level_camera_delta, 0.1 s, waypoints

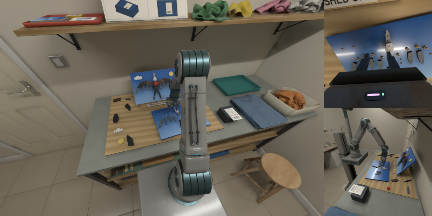R 87 639 577, 0 100 -1, 98 0 22, 50. Base. Head -14 47. Camera 1542, 0 73 68, 100 0 0

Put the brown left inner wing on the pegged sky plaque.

R540500560500481500500 B500500500 E500500
